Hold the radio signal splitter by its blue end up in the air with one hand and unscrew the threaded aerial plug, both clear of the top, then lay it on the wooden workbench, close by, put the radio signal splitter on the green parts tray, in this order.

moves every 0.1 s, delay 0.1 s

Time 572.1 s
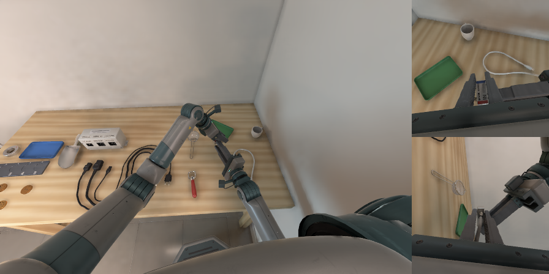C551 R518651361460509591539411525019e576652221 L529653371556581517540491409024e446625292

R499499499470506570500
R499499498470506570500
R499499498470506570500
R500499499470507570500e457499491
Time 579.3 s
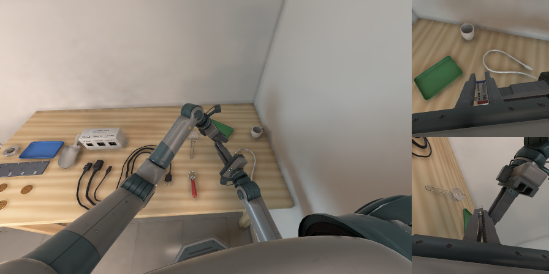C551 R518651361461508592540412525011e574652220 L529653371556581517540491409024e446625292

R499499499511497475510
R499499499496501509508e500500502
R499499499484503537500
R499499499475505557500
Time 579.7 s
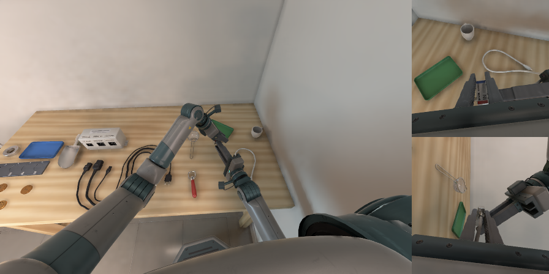C551 R518651361460509591517403517019e578652222 L529653371556581517540491409024e446625292

R499499498472506566500
R499498499470506570500
R499499498470506570500
R499498499470506570500
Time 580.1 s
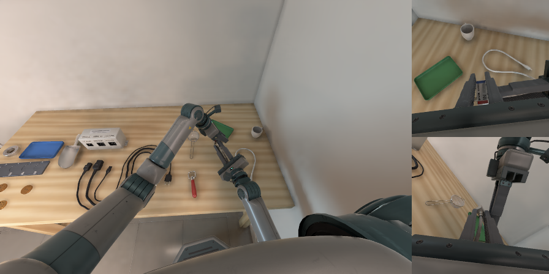C551 R518651361460509591574445538019e571652219 L529653371556581517540491409024e446625292

R500499499470507570500e456499491
R500498499470507570500
R499499499472507567500e459497495
R499498498479505550500
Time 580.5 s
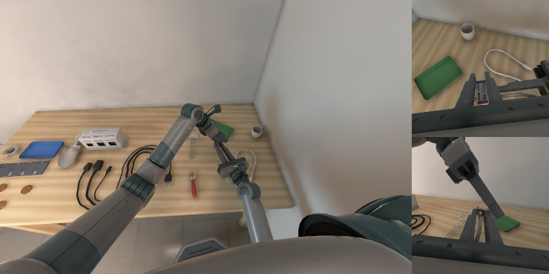C551 R518651361460509591590524537019e559652216 L529653371556581517540491409024e446625292

R499499499490502525481
R500499499504499491500e502501502
R500499499516497462500
R500499499524495443500
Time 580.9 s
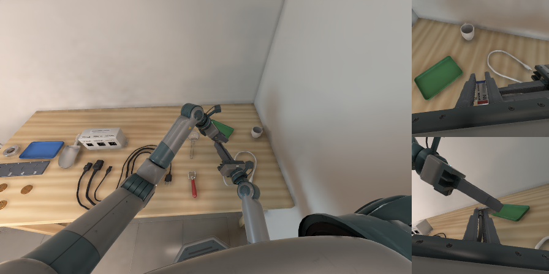C551 R518651361460508591582548532011e553651215 L529653371556581517540491409024e447625292

R500499499529494434500
R500499499530493431500
R500499498531493430500
R499499498530493430500
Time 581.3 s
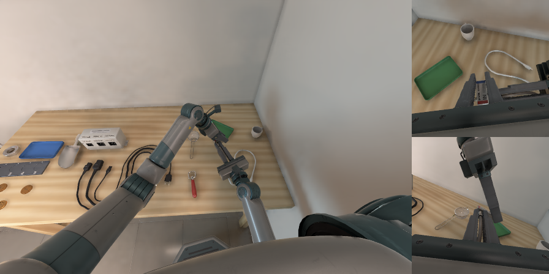C551 R518651361460509591588475540011e563652217 L529653371556581517540492409024e446625292

R499499498530493429500
R499499498530493429500e534499513
R499499499529493433500
R499499499521495451500
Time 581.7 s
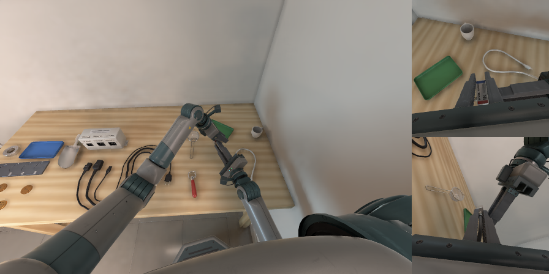C551 R518651361461509592540412525011e574652220 L529653371556581517540491409024e446625292

R499499499511497475510
R499499498496500509508
R499499498484503537500
R499498499476505557500
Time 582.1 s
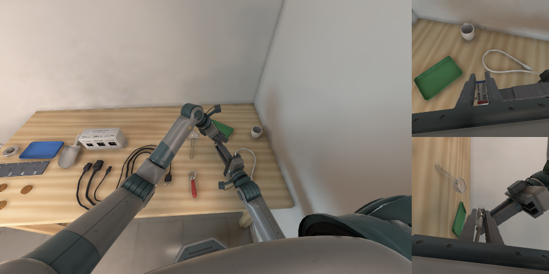C551 R518651361460509591518403517019e579652222 L529653371556581517540491409024e446625292

R499498499472506566500e473501492
R499499499470506569500
R500499499470506570500
R499499499470506570500
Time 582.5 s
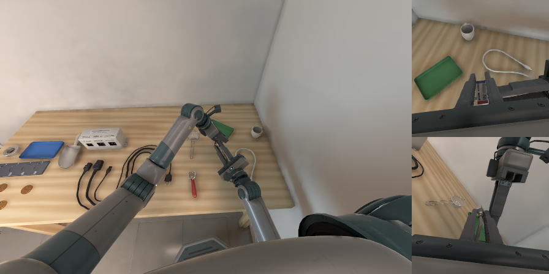C551 R518651361460509591579454539019e569652218 L529653371556581517540491409024e446625292

R499499499470507571500e456499491
R499499499470507570500
R499498498472506567500e458497494
R499498498479505549500e472498497
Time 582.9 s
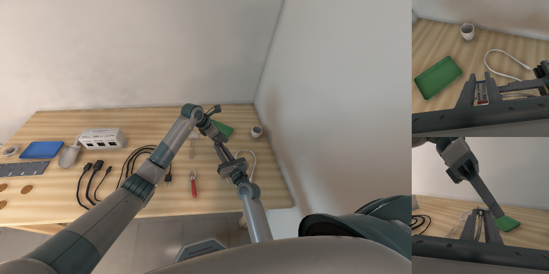C551 R518651361460509591590524537019e559652216 L529653371556581517540491409024e446625292

R500498499489503525481
R500499499504500491500e504501502
R501499499516497463500e519502504
R500499499525495443500
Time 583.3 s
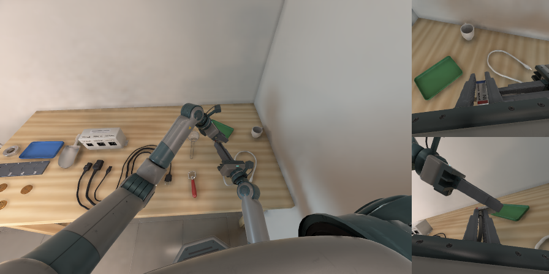C551 R518651361460508591582548531011e553651215 L529653371556581517540491409024e447625292

R500499499528494434500
R500499499530493430500
R500499498530493430500
R499499498531493429500
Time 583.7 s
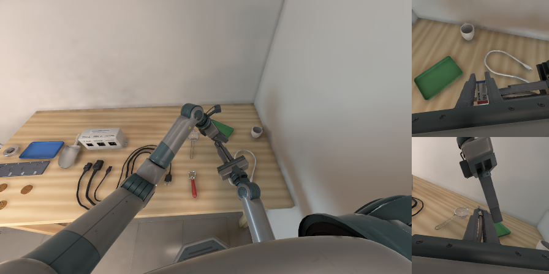C551 R518651361461509592588475540011e563652217 L529653371556581517540491409024e446625292

R499499498530493429500
R499499498530493429500
R499499498529493433500e532499514
R499499499521495451500
